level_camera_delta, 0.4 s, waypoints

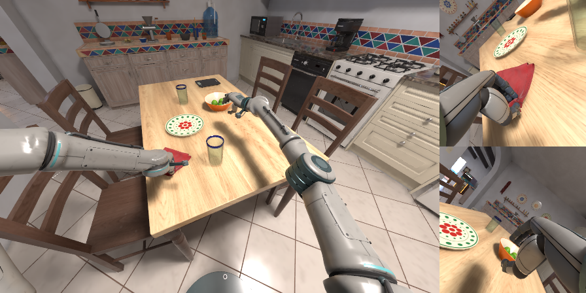R 38 388 720, -37 78 51, -45 -63 64, 45, tips 15 18 122, 21 77 123, 4 77 123, -13 78 119, -28 80 107. L -214 531 408, -1 100 5, 27 5 -96, 11, tips 16 -38 119, 21 -62 122, 4 -66 121, -12 -64 120, -28 -66 108. Camera 545, 0 69 73, 100 0 0

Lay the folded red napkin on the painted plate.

R500500500500500500499t500500500m500499500l500500500 L498501506502500501495t500497500i500503500m500502500r500502500l500503500
